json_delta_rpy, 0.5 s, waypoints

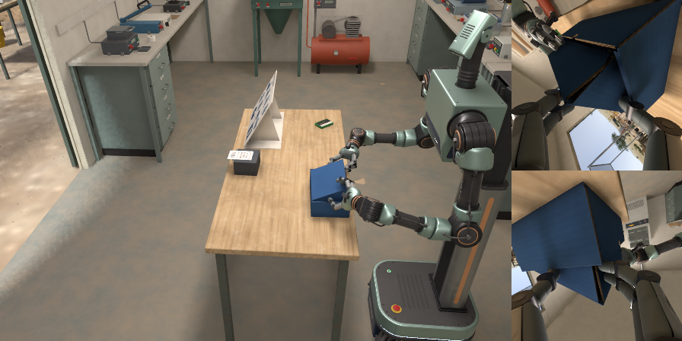R 436 -98 897, 34 93 -14, -92 36 17, 59, tips 0 -62 145, 12 10 141, -12 17 148. L 472 100 919, 46 -83 -31, 45 52 -72, 64, tips 0 41 145, 12 -41 146, -12 -40 146. Base. Camera 604 1485 1955, 11 -82 -56, -99 -11 -4

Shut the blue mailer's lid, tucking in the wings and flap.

{"right": {"position": {"x": -4.7, "y": -5.6, "z": 5.5}, "rotation": {"roll": -0.3, "pitch": 1.1, "yaw": -0.6}, "grip": 0.52, "thumb": {"thumb_x": 0.0, "thumb_y": -2.9, "thumb_z": -0.7}, "index": {"index_x": 0.0, "index_y": 4.1, "index_z": 0.6}, "middle": {"middle_x": 0.0, "middle_y": 3.9, "middle_z": 0.3}}, "left": {"position": {"x": 1.3, "y": 1.6, "z": -7.8}, "rotation": {"roll": 0.2, "pitch": 0.5, "yaw": -0.2}, "grip": 0.63, "thumb": {"thumb_x": 0.0, "thumb_y": 18.1, "thumb_z": -0.9}, "index": {"index_x": 0.0, "index_y": 2.8, "index_z": 0.1}, "middle": {"middle_x": 0.0, "middle_y": -0.3, "middle_z": 0.0}}, "base": {"forward": 0.2, "left": -0.7, "turn_left": -0.1}}
